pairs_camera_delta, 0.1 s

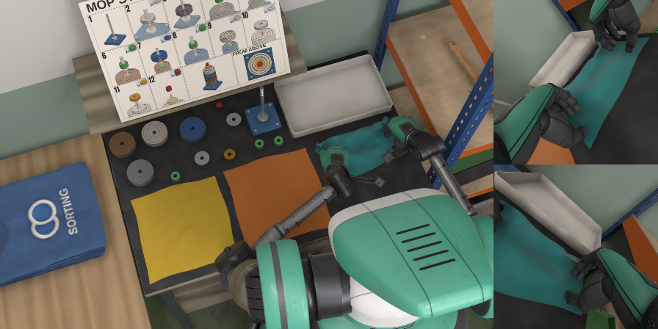R 417 -69 1865, 1 32 95, -32 -90 30, 29, tips 15 25 124, 21 68 125, 4 69 126, -13 69 122, -28 71 109. L 255 12 1836, 1 32 95, -6 95 -32, 28, tips 15 -25 124, 21 -68 125, 4 -68 125, -13 -69 122, -28 -70 109. Base. Camera 1709, -4 -41 -91

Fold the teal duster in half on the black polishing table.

R: position x=+0 y=+0 z=+1 grip=+1 thumb thumb_x=+0 thumb_y=-1 thumb_z=+0 index index_x=+0 index_y=+1 index_z=+1 middle middle_x=+0 middle_y=+0 middle_z=+0 ring ring_x=+0 ring_y=+0 ring_z=+0 little little_x=+0 little_y=+0 little_z=+0 | L: position x=+0 y=+1 z=+2 grip=+1 thumb thumb_x=+0 thumb_y=+0 thumb_z=+0 index index_x=+0 index_y=+0 index_z=+0 middle middle_x=+0 middle_y=+1 middle_z=+0 ring ring_x=+0 ring_y=+1 ring_z=+0 little little_x=+1 little_y=-1 little_z=+1 | base forward=+0 left=+0 turn_left=+0.0
